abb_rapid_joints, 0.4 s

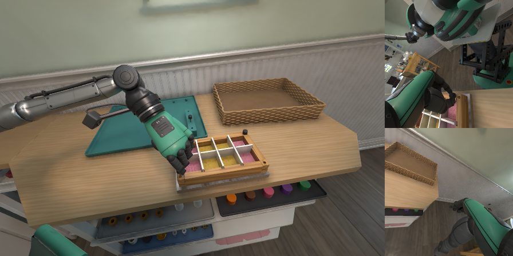R joints 93 78 -35 112 -94 103 -151, 444 -358 293, 0 0 -100, 100 0 0, 96, tips 15 -12 123, 21 106 124, 4 106 125, -13 107 122, -28 104 102. L joints 106 80 -88 128 132 -75 -77, 341 170 94, 10 -13 -99, 49 87 -7, 3, tips 15 -35 124, 16 -60 125, 6 -45 63, -10 -43 55, -22 -42 51. Torso joints 189. Base. Head 23 29. Camera 169 36 385, 70 35 -63, 39 -92 -8
T_ROB_R: MoveAbsJ [93.1,78.0,-35.2,111.6,-94.0,102.6,-151.0], vmax, fine, tool0;
T_ROB_R: g_MoveTo 96.0;
T_ROB_R: Set_thumb [15.0,-12.0,123.1];
T_ROB_R: Set_index [21.1,105.7,124.2];
T_ROB_R: Set_middle [4.0,106.3,125.3];
T_ROB_R: Set_ring [-12.5,106.7,121.6];
T_ROB_R: Set_little [-28.1,104.4,102.2];
T_ROB_L: MoveAbsJ [105.9,79.7,-87.5,127.6,132.0,-75.1,-77.2], vmax, fine, tool0;
T_ROB_L: g_MoveTo 2.8;
T_ROB_L: Set_thumb [15.1,-34.6,124.1];
T_ROB_L: Set_index [16.0,-59.6,125.2];
T_ROB_L: Set_middle [6.4,-45.3,63.0];
T_ROB_L: Set_ring [-10.4,-43.4,55.4];
T_ROB_L: Set_little [-22.0,-41.6,50.5];
Set_torso [189.0];
Set_base [0.0,0.0,0.0];
Set_head [23.4,28.8];

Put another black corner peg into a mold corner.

T_ROB_L: MoveAbsJ [104.4,80.1,-88.2,128.1,130.8,-74.0,-78.3], vmax, fine, tool0;
T_ROB_L: g_MoveTo 0.0;
T_ROB_L: Set_thumb [17.1,-51.6,118.3];
T_ROB_L: Set_index [18.6,-43.0,119.2];
T_ROB_L: Set_middle [6.4,-44.8,63.1];
T_ROB_L: Set_ring [-10.6,-43.7,55.2];
T_ROB_L: Set_little [-21.4,-41.1,50.9];
Set_base [0.2,-0.1,0.0];
Set_head [23.6,28.8];
